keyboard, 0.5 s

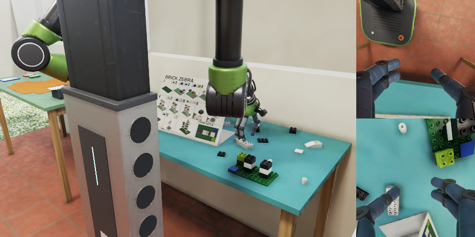R 273 481 1077, -2 100 -2, -79 -3 -61, 50, tips 0 -34 145, 12 33 147, -12 33 146. L -211 444 1061, -1 100 0, -78 0 62, 50, tips 0 34 145, 12 -33 146, -12 -33 146. Base. Camera 581, -1 35 94, 100 2 0

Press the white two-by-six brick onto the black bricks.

R> d9 f33 w83 i1 e7 l1 L> w1
